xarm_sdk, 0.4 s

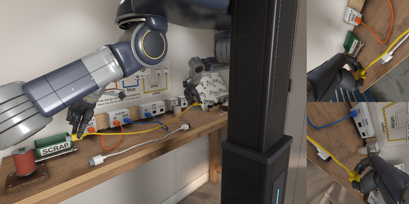R 332 -308 1024, -18 -47 -86, 98 -1 -20, 24, tips 15 27 124, 24 67 126, 6 66 124, -10 41 58, -21 40 53. L 334 341 1022, -18 47 -86, -98 0 21, 25, tips 15 -28 124, 24 -67 125, 6 -68 125, -9 -41 57, -21 -41 52. Base. Camera -293 467 1250, 78 -58 -21, -61 -79 -6
right.set_servo_cartesian([332.2, -308.2, 1024.5, -166.8, 27.5, 95.9])
right.set_gripper_position(210)
right.move_thumb(14.8, 27.3, 124.0)
right.move_index(23.7, 66.6, 125.6)
right.move_middle(6.2, 65.5, 124.2)
right.move_ring(-9.7, 40.6, 58.4)
right.move_little(-21.4, 40.2, 53.1)
left.set_servo_cartesian([334.2, 340.6, 1022.3, 166.5, 27.6, -96.4])
left.set_gripper_position(222)
left.move_thumb(14.8, -27.7, 124.0)
left.move_index(23.8, -67.3, 125.2)
left.move_middle(5.9, -68.2, 124.8)
left.move_ring(-9.4, -40.9, 57.3)
left.move_little(-21.4, -40.8, 51.6)
base.move(0.0, 0.0, 0.0)

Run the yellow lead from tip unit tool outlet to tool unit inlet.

right.set_servo_cartesian([332.6, -308.3, 1024.3, -166.7, 27.5, 95.8])
right.set_gripper_position(81)
right.move_thumb(16.6, 42.1, 119.9)
right.move_index(22.5, 55.9, 122.5)
right.move_middle(6.1, 60.9, 122.6)
right.move_ring(-9.7, 41.4, 56.8)
right.move_little(-21.4, 41.4, 50.9)
left.set_servo_cartesian([334.1, 340.1, 1022.3, 166.5, 27.6, -96.3])
left.set_gripper_position(94)
left.move_thumb(15.8, -38.7, 122.0)
left.move_index(22.8, -61.3, 124.2)
left.move_middle(6.0, -64.2, 123.8)
left.move_ring(-10.4, -41.8, 56.5)
left.move_little(-21.4, -41.6, 51.0)
base.move(0.2, -0.1, 0.0)
